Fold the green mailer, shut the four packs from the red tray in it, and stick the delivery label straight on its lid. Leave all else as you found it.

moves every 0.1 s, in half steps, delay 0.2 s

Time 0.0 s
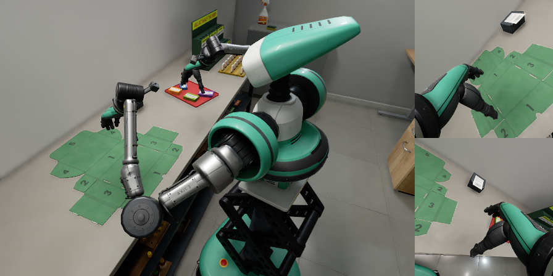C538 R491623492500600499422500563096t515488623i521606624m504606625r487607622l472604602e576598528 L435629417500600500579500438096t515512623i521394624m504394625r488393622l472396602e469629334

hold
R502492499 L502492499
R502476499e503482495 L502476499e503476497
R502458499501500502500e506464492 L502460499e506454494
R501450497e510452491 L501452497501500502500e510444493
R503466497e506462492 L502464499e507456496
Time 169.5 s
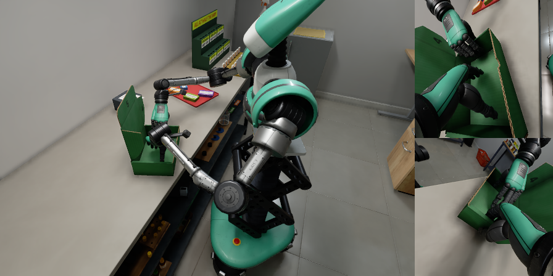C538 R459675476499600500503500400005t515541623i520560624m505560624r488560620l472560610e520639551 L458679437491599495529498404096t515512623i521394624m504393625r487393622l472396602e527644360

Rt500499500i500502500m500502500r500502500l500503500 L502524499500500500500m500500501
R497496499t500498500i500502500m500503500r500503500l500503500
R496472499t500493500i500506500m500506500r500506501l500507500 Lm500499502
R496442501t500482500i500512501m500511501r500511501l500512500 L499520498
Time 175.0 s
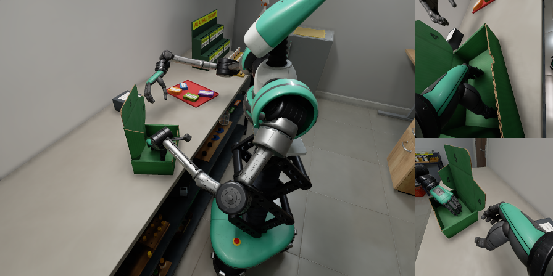C538 R447647506530575441413496452050t515515624i521579625m504579625r488579622l473582610e532633567 L458681438489599497530501405096t515510623i521394624m504392625r487393622l472396602e528645360

R448506508464546487500e516520498
R449508499467550491500
R451510488473554495500 Lm501511503
R452512479478556499500
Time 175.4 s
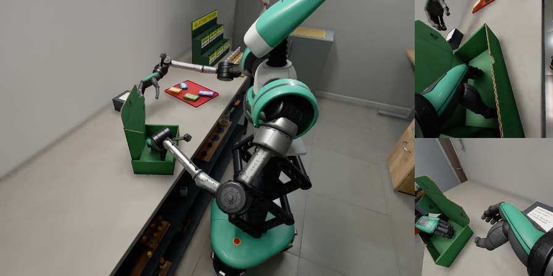C538 R435647508514553416402498482050t515515624i521579625m504579625r488579622l473582610e535637565 L458681439489599498530501405096t515511623i521394624m504393625r487393622l472396602e528646360

R457512475482556502500 Lm501512503
R462510475484552503500
R471506478488540502500 Lm501512502
R484502485492522503500 Lt501498500
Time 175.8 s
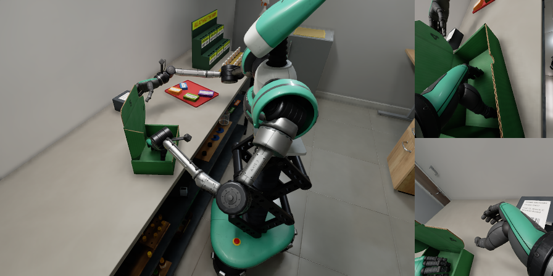C538 R425648504480538410402500522050t515515624i521579625m504579625r488579622l473582610e539641566 L458681438489599498530501405096t515510623i521394624m504393625r487393622l472396602e528646360

R493502492 Lm501512502
hold
Lt501497501m501513502
hold
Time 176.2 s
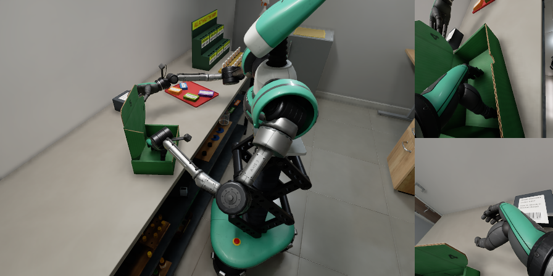C538 R421649502467534412406500535050t515515624i521579625m504579625r488579622l473582610e540642565 L458681438489599498530501405096t515511622i521394624m504393625r487393622l472396602e528646360

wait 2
R499502498
Lm501513502
R497502499
hold
R497502499
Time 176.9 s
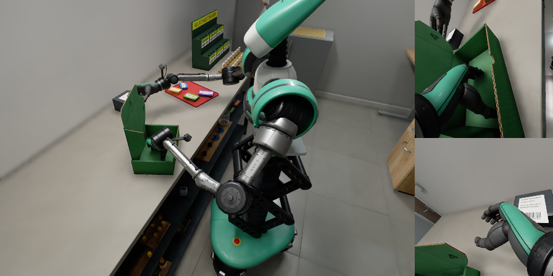C538 R421649502467534412406500535050t515515624i521579625m504579625r488579622l473582610e540642565 L458681439489599498530501405096t515511623i521394624m504393625r487393622l472396602e528646360

hold
hold
Lt501497500m502514502
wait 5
Lt500498501
hold
hold
Lm501514502
hold
Lm501514503
hold
hold
hold
Lt500498500
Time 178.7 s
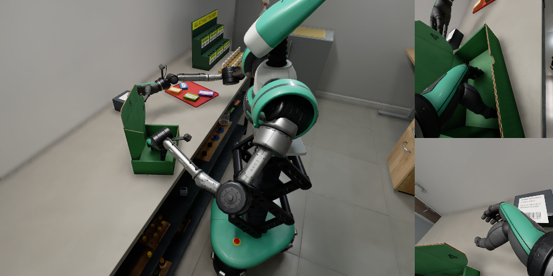C538 R421649502467534412406500535050t515515624i521579625m504579625r488579622l473582610e540642565 L458681439489599498530501405096t515510623i521394624m504393625r487393622l472396602e528646360

hold
hold
hold
Lm502515502
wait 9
Lm501515501
hold
hold
hold
Lm501512502
hold
Lm501509503
Lm500508503
Lm500507503
hold
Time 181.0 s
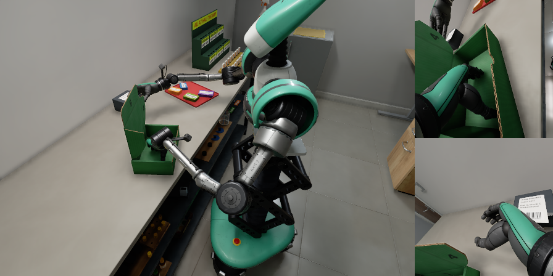C538 R421649502467534412406500535050t515515624i521579625m504579625r488579622l473582610e540642565 L458681439489599498530501405096t515510622i521394624m505398625r487393622l472396602e528646360

Lm500506502
Lm500505502
Lm500504502
hold
Lm500503502
Lt501499500m499502502
hold
Lm499501502
Lm499500502
hold
Lt502499500m499499501
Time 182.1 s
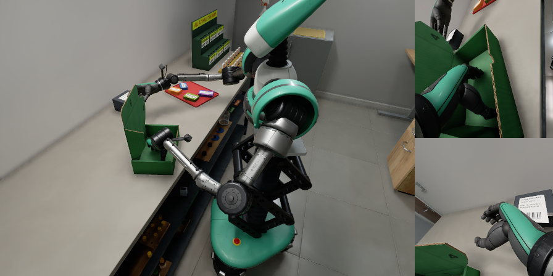C538 R422649502467534412406500535050t515515624i521579625m504579625r488579622l473582610e540642565 L458681438489599498529502404096t515509622i521394624m504396626r487393622l472396602e528646360

hold
Lm499498501
hold
Lm499498501
Lm499497501
hold
Lm498496501
R496502489 Lm498496500
R493502469
R494500453 Lt503500501m498495500
R493500450 L499522498494498496500
R513500464 Lm498494500
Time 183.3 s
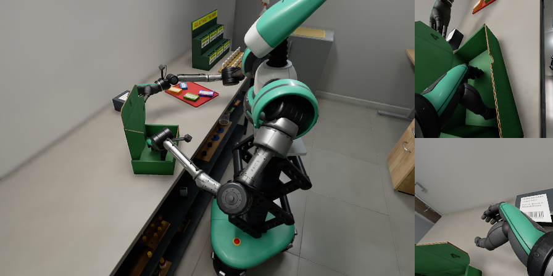C538 R421649498467534412406500535050t515515624i521579625m504579625r488579622l473582610e538644562 L458681438489599498529501404096t515508622i521394624m504396625r487393622l472396602e528645360

R541502483 Lt503500500m499495500
R557504494 Lt503500500
R556506495500498500500e544500523
R545506488500494500500t500498500e529492522 Lm501500501
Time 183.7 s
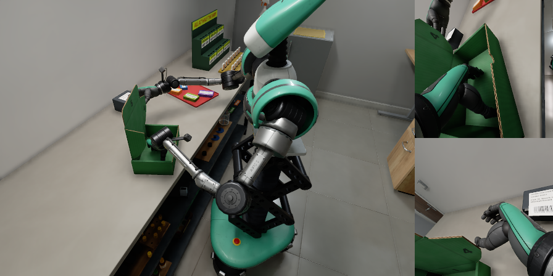C538 R427648492467534412406500535049t515515624i521579625m504579625r488579622l473582610e543647561 L458681438489599497530500405096t515509623i521394624m503391625r487393622l472396602e528645360

R534506482500490500500 Lm501501501
R523506475499484498500 Lm501502501
R516504473499482498500t500496501
R507500472500482500500 Lm502503501
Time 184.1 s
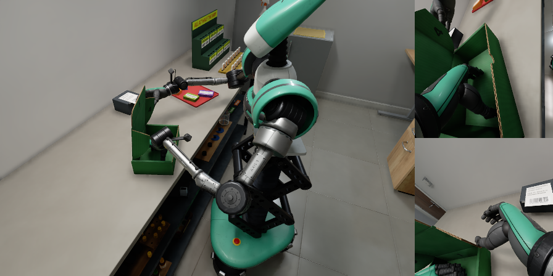C538 R436649489471534411405500531048t515516624i521579625m504579625r488579622l473582610e547645565 L458681438489599497530500405096t515509623i521394624m503390625r487393622l472396602e528645360

R503498467500480500500t501495501 Lm502504502
R498498465500480500500 Lt503499500
R494498466500482500500t502495500 Lm502505502
R494498472500488500500
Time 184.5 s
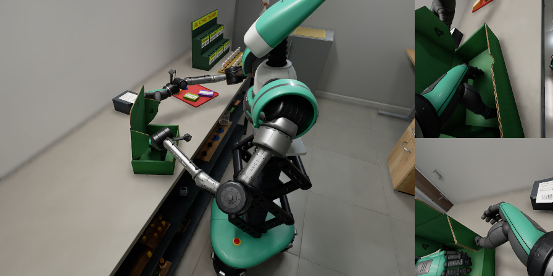C538 R438649484484534407402500517048t514516625i521579625m504579625r488579622l473582610e542641567 L458681438489599497530500405096t516509623i521394624m503391625r487393622l472396602e528645360

Rt503496500 Lm502506502
Li499500500
Rt503497500 Lm502507502
Lm502508502
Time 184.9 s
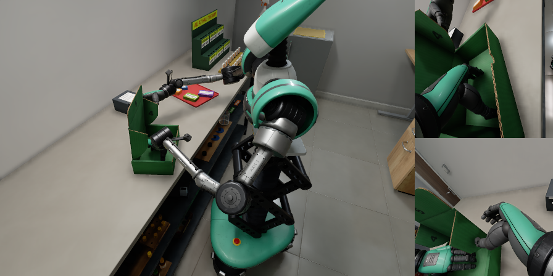C538 R438649479491534406400500510051t514513625i521579625m504579625r488579622l473582610e540641565 L458681438489599497530501405096t516509622i521394624m504391625r487393622l472396602e528646360

Rt503498500
Lm502509502
Rt502499500
Rt502500500 Lm502510502
Li501500500
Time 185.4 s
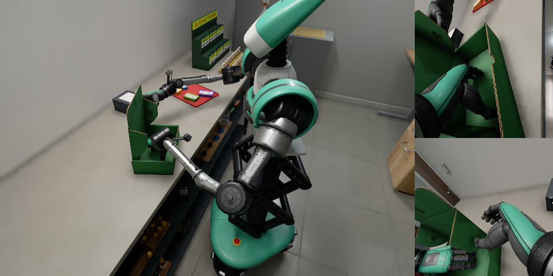C538 R438649479491534406400500510052t515512624i521579625m504579625r488579622l473582610e540641565 L457681438489599497530501405096t516510622i520394624m504391625r487393622l472396602e528646360

Lm502511502
Rt501500500
Lm502512502
Rt501501500
Lm502512502
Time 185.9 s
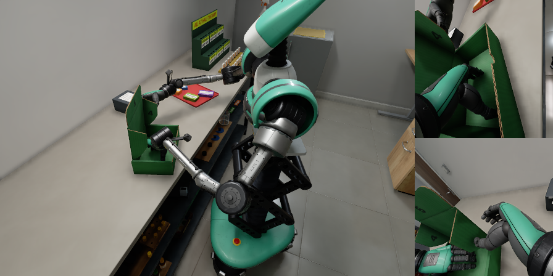C538 R438649479490534406401500510051t516513624i521579625m504579625r488579622l473582610e540641565 L457681438489599497530501405096t516510622i521395624m504391625r487393622l472396602e528646360

Lm502513502
hold
Li500498499
Rt500501500 Lm502514502
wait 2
R496500482502492499500t499505500i500496500m500496500r500496500l500498499 Li501497499m502513503
R492500467502484499500i500495500m500495500r500495500l500497499
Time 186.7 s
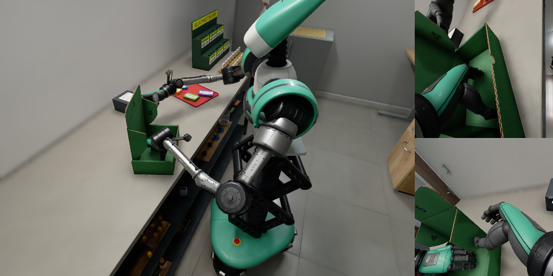C538 R438649479490534406401500510050t516514624i521579625m504579625r488579622l473582610e540641565 L457681438489599497530501405096t516510622i521396625m504394625r487393622l472396602e528646360

R488498462500486500500t499505500i500495500m500495500r500495500l500497500 Li501496499
R487500464500492500500t500504500i500495500m500495500r500495500l500494500 Li500498499
R487500471t500504500i500495500m500495500r500495500 Li499500500
R488500477t501499500i500495500m500495500r500495500l500495500
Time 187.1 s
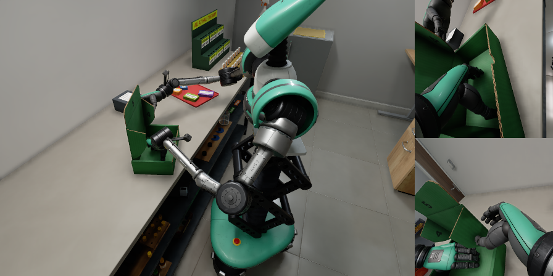C538 R437648473499534406400500501040t514519624i521573625m504574625r488574622l473577609e535643561 L457681438489599498530501405096t516510622i522393624m504394625r487393622l472396602e528646360

R488500483i500495500m500495500r500495500l500495500 Lm502511502
R489502487t501498500i500495500m500495500r500495500l500495500
R492502490i500495500m500495500r500495500l500495500
R493502492i500495500m500495500r500495500l500495500
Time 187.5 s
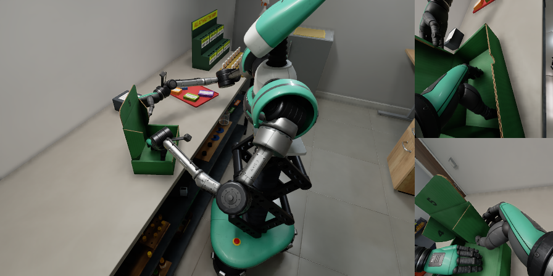C538 R435648470499534406400500501035t514517624i521567625m504567625r488567622l473570609e532643558 L457681438488599498530501405096t516510622i521394624m504394625r487393622l472396602e528646360

R493502492i500495500m500495500r500495500l500495500
R493502492i500495500m500495500r500495500l500495500 Lm502510502
Ri500495500m500495500r500495500l500495500
R496502495i500494500m500495500r500495500l500495500
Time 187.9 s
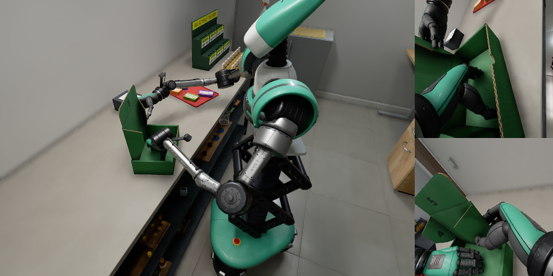C538 R434648468499534406400500501030t514516624i521561626m504561625r488561622l473564609e531644557 L457681438488599498530501405096t516510622i521394624m504394625r487393622l472396602e528646360

R496502495i500494500m500495500r500495500l500495500
Ri500494500m500495500r500495500l500495500
Ri500495500m500495500r500495500l500495500
R499502496t501509499i500497498m500499499r500494500l500493500
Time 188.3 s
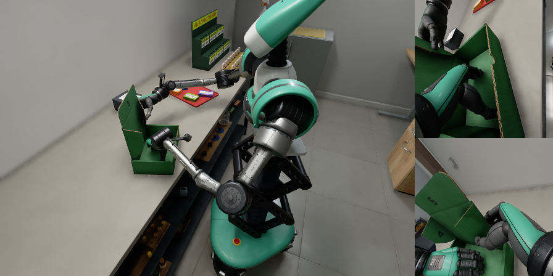C538 R434648468499534406400500501023t514516624i521554626m504555625r488555622l472558609e531644557 L457681438488599498530501405096t516510622i521394624m504394625r487393622l472396602e528646360

Rt501513499i499496498m500500499
Rt501516499i499494498m500498499r500496500l500495500 Lm501509502
Rt501513498i499493498r500497499l500497500
Rt501511498i500491497m500496499r500496498
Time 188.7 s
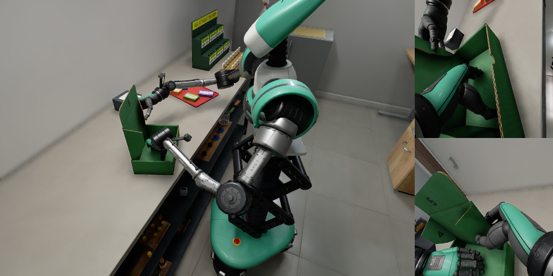C538 R434648467499534406400500501014t515523624i521552625m504553625r488550622l472551609e531644557 L457681438489599498530501405096t516510622i521394624m504394625r487393622l472396602e528646360

Rt501511498i500490497m500495499r501495498
Rt500510498i499491497r501496498
Rt500511497i499491496m500496499
Rt500514497i499490496m501495499r501496498
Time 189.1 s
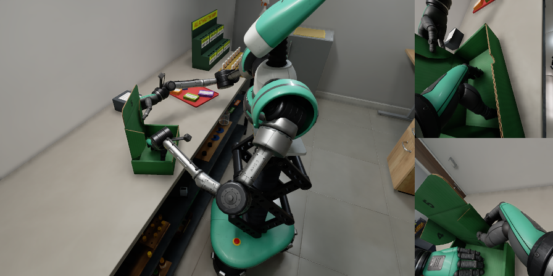C538 R434648467499534406400500501004t515529624i521547625m504548624r488547621l472549609e531644557 L457681438489599498530501405096t516510622i521394624m504394625r487393622l472396602e528646360

R498500501t501516496r500497498 Lm501509502
Rt501517495
Rt501520494i497490495m500494497
Rr501497499 Lt502499500
Lm501508502
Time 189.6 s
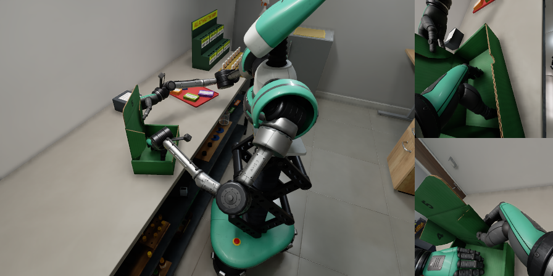C538 R434648467499534406400500501003t515528624i523546624m505547625r487547621l472549609e531644557 L457681438489599498530501405096t516510622i521394624m504394625r487393622l472396602e528646360

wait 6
Rt501521494m501493497 Lt501498500
hold
Lt501498501
R498500501t502522493i496490495m501493495 Lm501508502
Rt502523493i496489495
Rt501521494i495490496 Lm501507502
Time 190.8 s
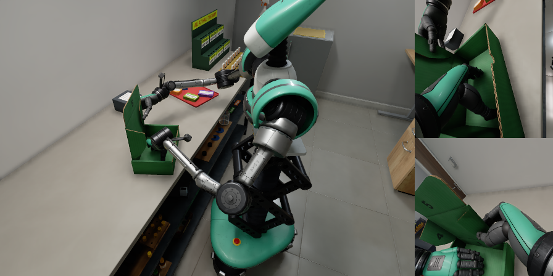C538 R434648467499535406400500501003t515528624i524546624m505546625r488546621l472549609e531644557 L458681438489599498530501405096t516510622i521394624m504394625r487393622l472396602e528646360

Rt501522493m498493496
Rt502524492i501488495m497495498
Rt503529490i501489495m498496499r500499500
Rt504530489i501487494m499493496r500498499
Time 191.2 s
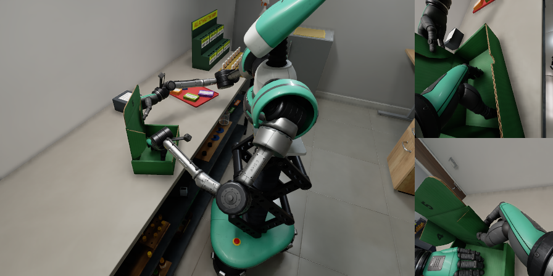C538 R434648467499534406400499501002t514527625i518544623m507544623r488545621l472549609e531644557 L458681438489599498530501405096t516509622i521394624m504394625r487393622l472396602e528646360

Ri499486493m501491495 Lm502507502
Rt503524492i498488494m501492495
Rt502523492r501498499
Rt503526491i498487494
